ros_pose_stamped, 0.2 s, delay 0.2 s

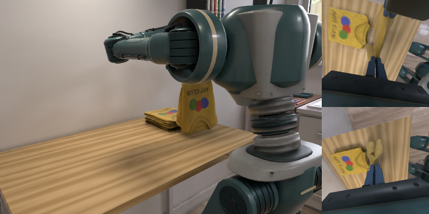R 408 -131 1043, 1 9 -100, -98 -21 -3, 3. L 388 -14 1044, 7 -7 -100, -98 -21 -5, 5. Base. Camera -476 596 1186, 85 -47 -23, -49 -87 -2
right_pose: {position: {x: 0.4083, y: -0.1311, z: 1.0433}, orientation: {x: -0.779, y: 0.626, z: 0.024, w: 0.036}}
right_gripper: {position: 0.0031}
left_pose: {position: {x: 0.3878, y: -0.0139, z: 1.0441}, orientation: {x: 0.775, y: -0.630, z: 0.048, w: 0.005}}
left_gripper: {position: 0.0047}
base: {forward: 0.0000, left: 0.0000, turn_left: 0.000}

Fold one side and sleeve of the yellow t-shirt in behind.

right_pose: {position: {x: 0.4272, y: -0.1274, z: 1.0377}, orientation: {x: -0.778, y: 0.626, z: 0.024, w: 0.041}}
right_gripper: {position: 0.0042}
left_pose: {position: {x: 0.4074, y: -0.0092, z: 1.0389}, orientation: {x: 0.774, y: -0.631, z: 0.048, w: 0.005}}
left_gripper: {position: 0.0050}
base: {forward: -0.0001, left: 0.0001, turn_left: 0.000}
